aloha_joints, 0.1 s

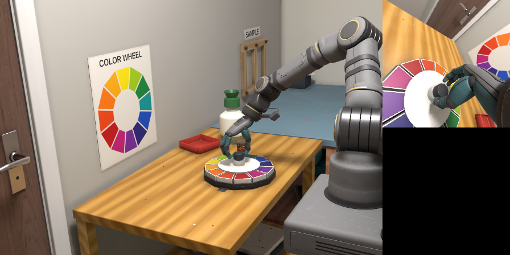R joints 84 43 58 107 2 40 -82, 441 -159 72, 0 0 -100, 72 69 0, 41, tips 13 12 104, 18 66 105, 3 66 105. Torso joints 533. Base. Camera -119 1017 552, 50 -82 -29, -86 -51 -6
[1.471, 0.742, 1.006, 1.873, 0.041, 0.693, -1.438, 0.50, 0.013, 0.012, 0.104, 0.018, 0.066, 0.105, 0.003, 0.066, 0.105, 0.533, 0.000, 0.000, 0.000]

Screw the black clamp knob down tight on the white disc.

[1.302, 0.961, 1.005, 1.537, -0.169, 1.200, -1.807, 0.50, 0.012, 0.012, 0.104, 0.018, 0.066, 0.105, 0.003, 0.066, 0.105, 0.533, 0.000, 0.000, 0.000]
